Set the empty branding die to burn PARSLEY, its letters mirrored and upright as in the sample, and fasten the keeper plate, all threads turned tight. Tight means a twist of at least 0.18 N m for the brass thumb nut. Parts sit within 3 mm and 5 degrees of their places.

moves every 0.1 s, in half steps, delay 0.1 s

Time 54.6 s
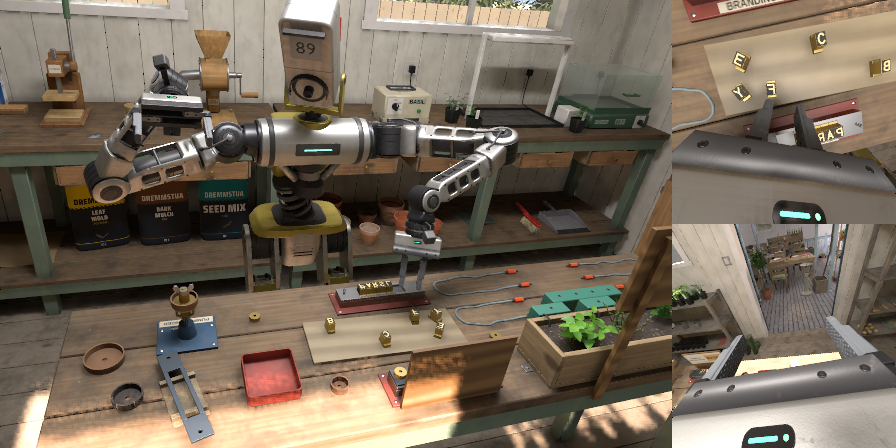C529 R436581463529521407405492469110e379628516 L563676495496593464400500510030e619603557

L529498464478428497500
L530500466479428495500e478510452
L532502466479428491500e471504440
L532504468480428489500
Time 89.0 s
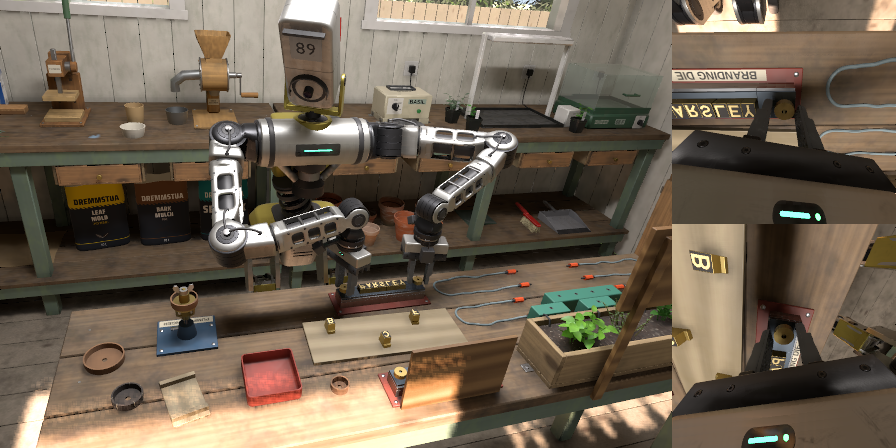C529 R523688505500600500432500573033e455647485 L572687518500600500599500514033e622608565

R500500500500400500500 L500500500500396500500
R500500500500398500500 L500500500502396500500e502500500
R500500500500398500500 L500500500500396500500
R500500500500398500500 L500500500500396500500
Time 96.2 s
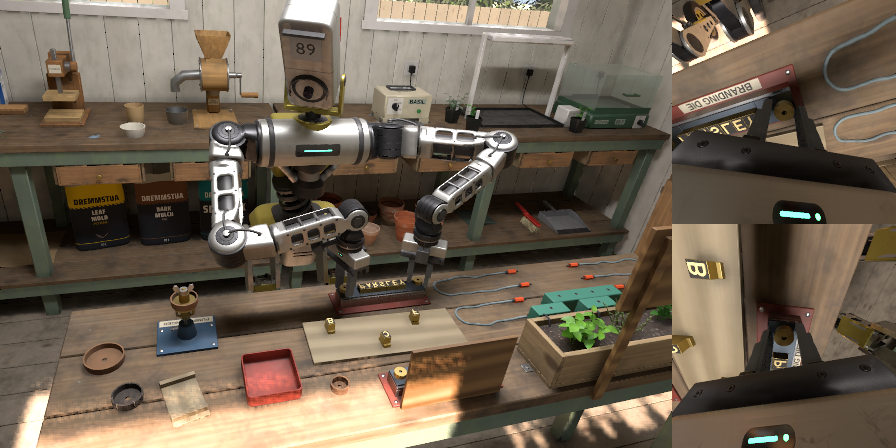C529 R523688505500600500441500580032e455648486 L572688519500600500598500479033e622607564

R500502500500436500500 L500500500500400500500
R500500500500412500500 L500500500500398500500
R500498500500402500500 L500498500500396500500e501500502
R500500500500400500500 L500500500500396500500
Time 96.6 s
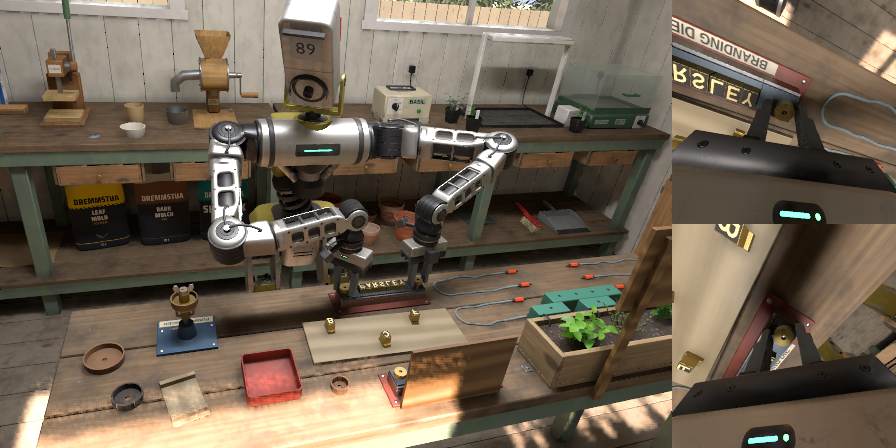C529 R523689505500600500405500531032e455643483 L572688519500600500579500561033e622608564

R500500500500400500500 L500500500500398500500
R500500500502400500500 L500500500500398500500
R500500500500398500500 L500500500498396500500e500504502
R500500500500398500500 L500500500498396500500
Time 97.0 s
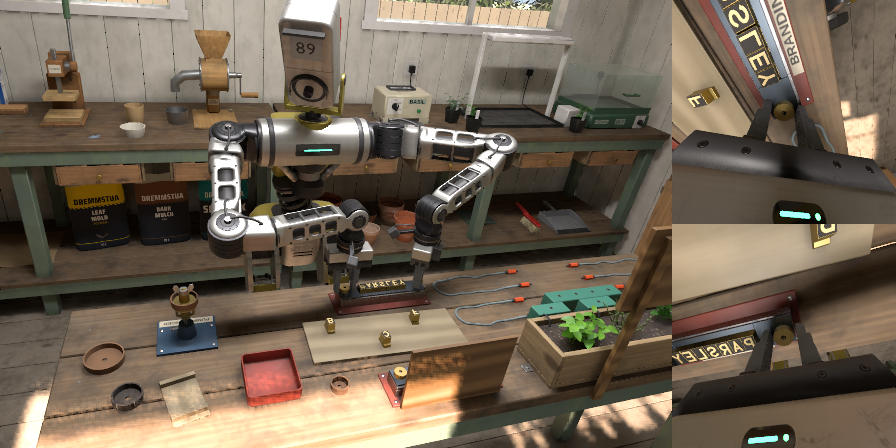C529 R523689505500600500406500465032e455639482 L572688519500600500523500597033e622609565

R500498500500400500500 L500500500500398500500
R500500500500400500500 L500500500500398502500e498502500
R500500500502400500500 L500500500500398500500
R500500500502400500500 L500500500500398500500
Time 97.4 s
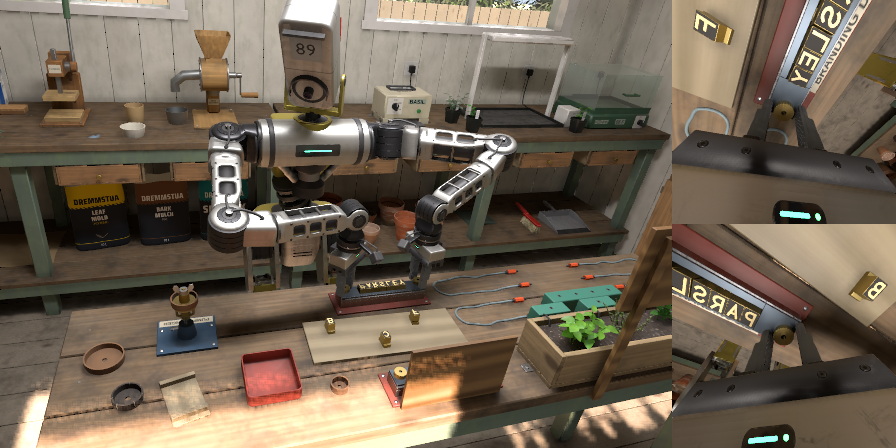C529 R523689505500600500457500410032e456634480 L572688518500600500448500585033e622610565

R500500500500398500500 L500500500500398500500
R500500500500398500500 L500500500500396500500e500500500
R500500500500400500500 L500500500500396500500
R500500500500400500500 L500500498500398500500
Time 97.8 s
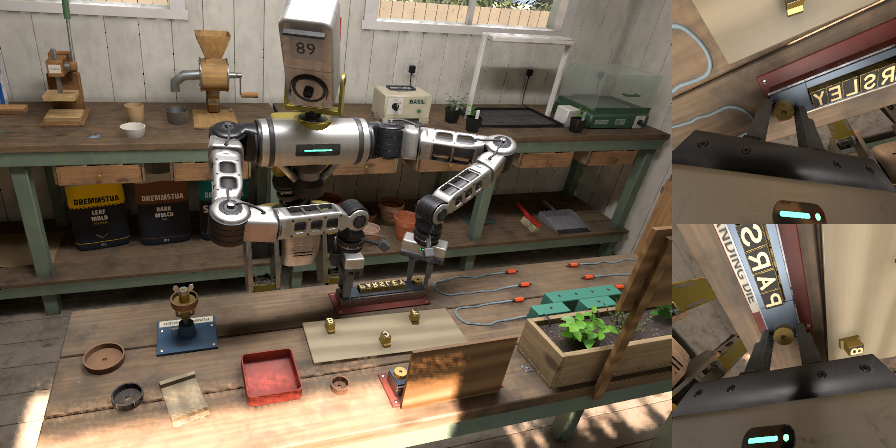C529 R523689505500600500532500405032e456630479 L572688519500600500403500523033e622611566

R502500500502398500500 L500500500500398500500
R500500500502398500500 L500500500500398500500e498502500
R500500500500400500500 L500500500500398500500
R500500500500400498500 L500500500500396500500
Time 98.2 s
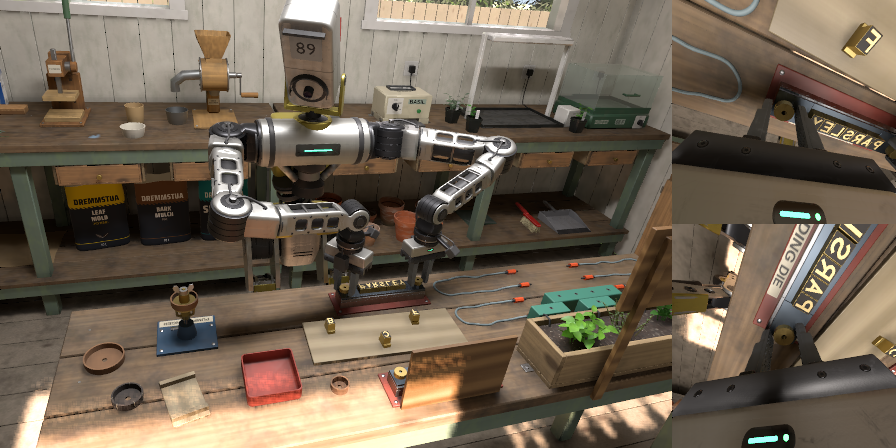C529 R523689505499600500589501455032e457626478 L572688518500600500414500448033e622612566

R500500500500400500500 L500500502500396500500
R500500500500400500500 L500500502500398500500e502502500
R500500500500400500500 L500500500500398500500
R500500500500398500500 L500500500500398500500
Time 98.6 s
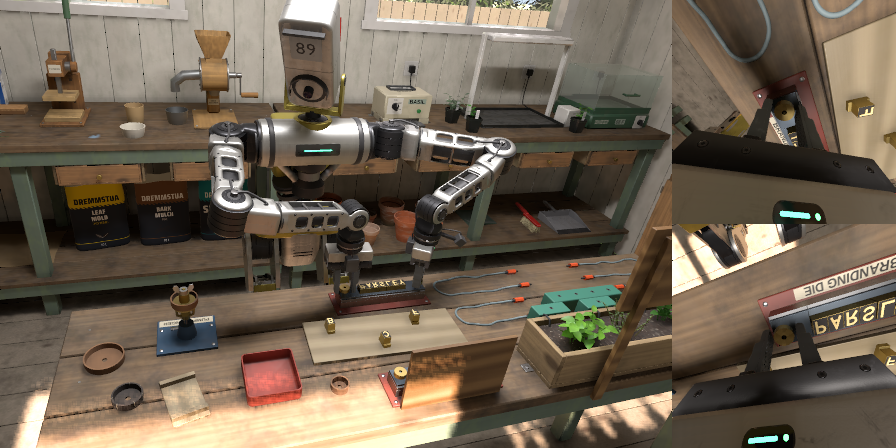C529 R523689505500600500596500529032e457623478 L572688519500600500476500403033e623613567

R500500500500398500500 L500500500500396500500e500500498
R500500500500400500500 L500500500500404500500
R500500500500400500500 L499500498500442500500
R500500500500406500500 L500500500500480500500
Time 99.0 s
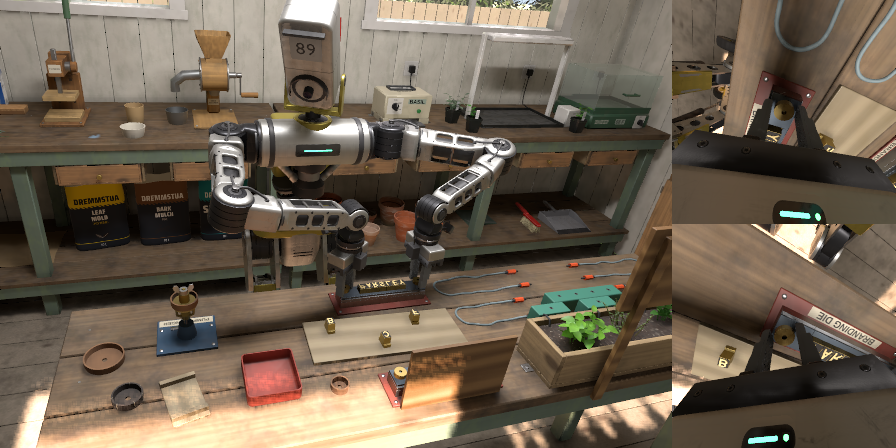C529 R523689505500600500549500587032e458621478 L572688519500600500546500411033e623613567

R500500500500442500500 L500500500
R500500500500480502500
hold
hold
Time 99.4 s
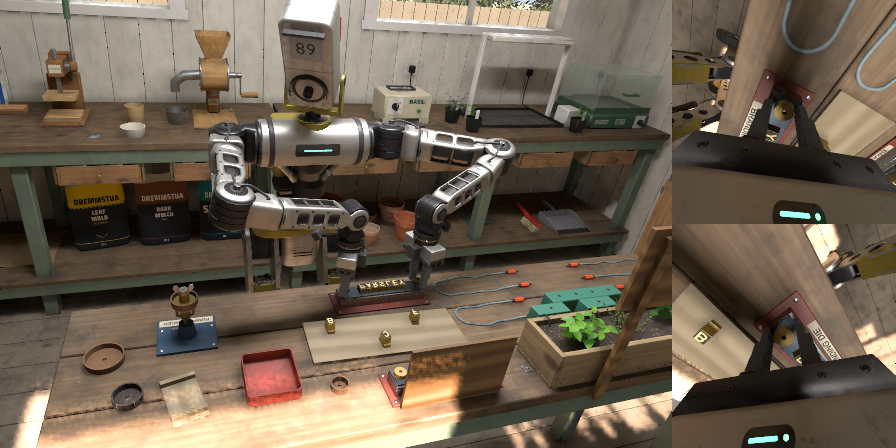C529 R523689505500600500515500599032e458619478 L572688519500600499549499413033e623614567

R500500500500516500468 L500500500502500500467
R500500500500536500500
R500500500500564500500
R500500500500588498500 L500500500500502500500
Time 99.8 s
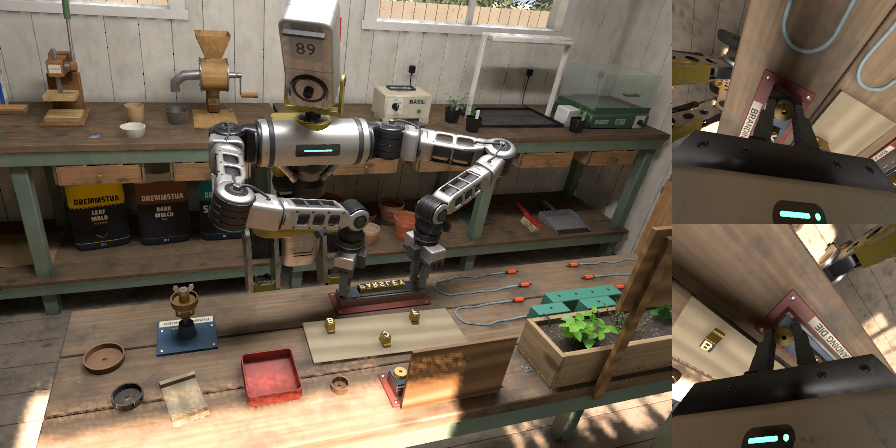C529 R523689505499600500533500594025e458620478 L572688518500600500549500413024e623614566

R500500498500598500500 L500500500500516500500
R500500498500600500500 L500500500500534500500
R500500498500600500500 L500500500500564500500
R500500498500602500500 L500500500500590500500
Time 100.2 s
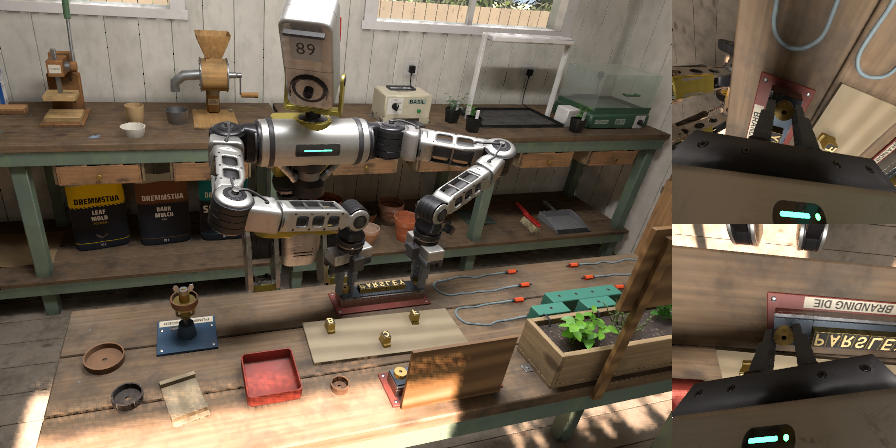C529 R523689505500600500588500547025e458622478 L572688519500600500532500405024e623614566

R500500498500602500500 L500500500500600502500e500494498
R499500498498600500500 L500500500500602502500
R499500498498600500500 L500500500500602500500
R499500498500602500500 L500500500500602500500
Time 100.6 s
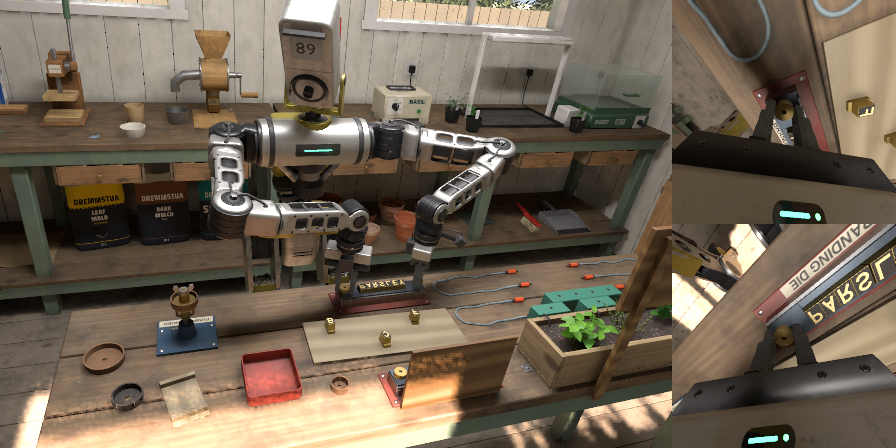C529 R523689505500600500596500473025e457625478 L572688519500600500458500409024e623613566

R499500498500602500500e496510501 L500500500500602500500e499492498
R499500498500600500500 L500500500500604500500
R499500498500600500500 L500500500500604500500
R498500500500602500500 L500500500500602500500
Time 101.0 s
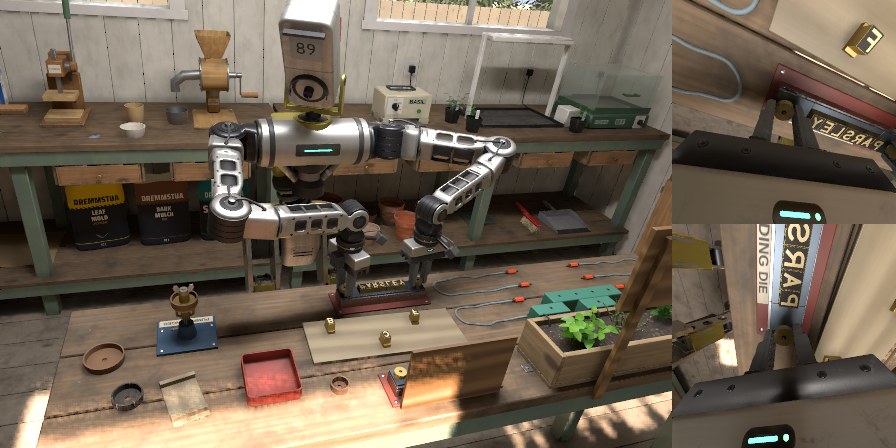C529 R523689505500600500550500414025e456627478 L572688519500600500406500466024e622612566

R498500500500602502500 L500500500500602502500e498490500
R498500500500600502500e497524505 L500500500500604502500
R498500500500600500500 L500500500500604502500
R498500500500600500500 L498500500500602502500
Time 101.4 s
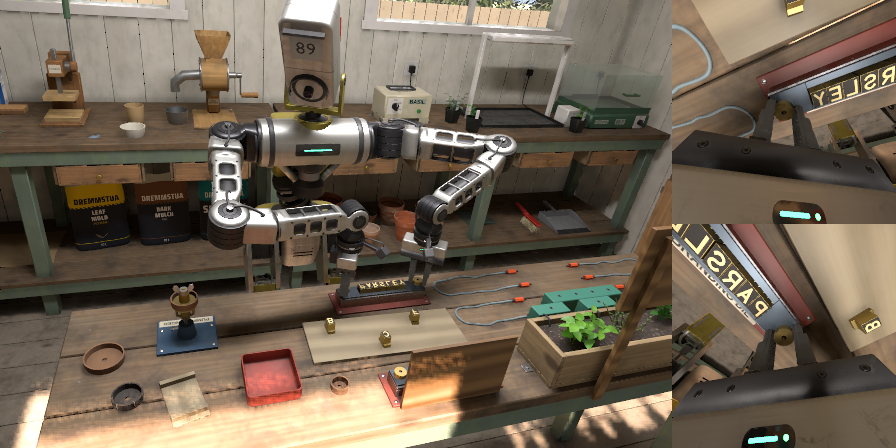C529 R523689505500600500476500403025e456632479 L572688519500600500409500542024e622610565

R498500500500600500500 L498500500500602502500
R498500500500602500500 L498500500500604502500
R498500500500602500500 L498500500500604502500e500492500
R498500500500600500500 L498500500500602500500
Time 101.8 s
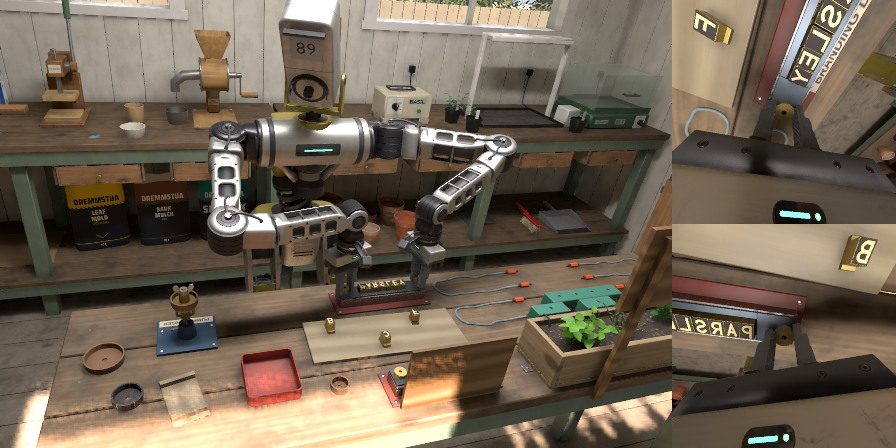C529 R523689505500600500415500447025e455636481 L572688519500600500465500594024e622611565

R498500500500600500500 L498500500500602500500
R500500500500600500500 L498500500500602500500
R500500500500600500500 L498500500500604500500e500490498
R500500500500602500500 L498500500500604500500
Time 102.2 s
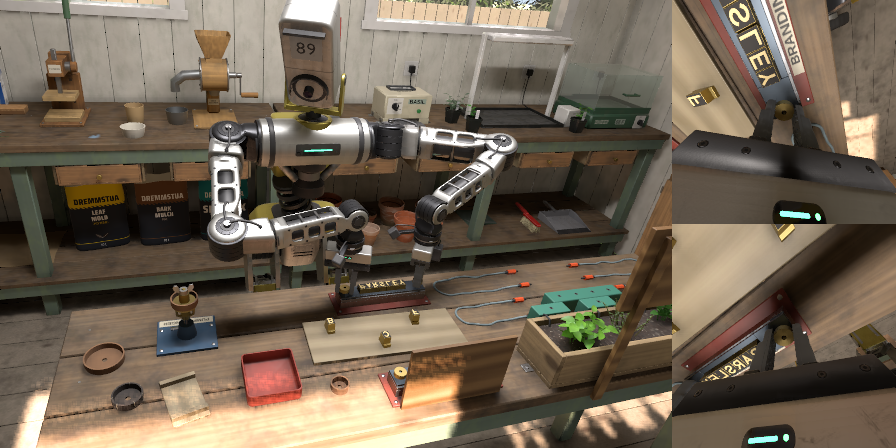C529 R523689505500600500402500520025e455641482 L572688518500600500541500591024e622610565

R500500500500602500500 L498500500500602500500
R500500500500594500500 L498500500501602502500
R500500500500558500500 L500502500501604502500e497492495
L500502500500604500500
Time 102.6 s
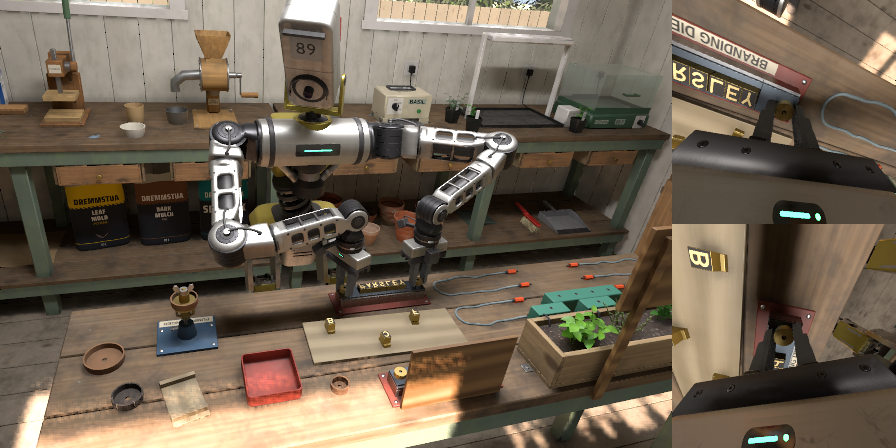C529 R523689505500600500439500579025e455647485 L572688518500600501594500535024e622608564

L500502500500602500500
R500500500500500500500 L500502500500594502500
L500502500500560502500
hold
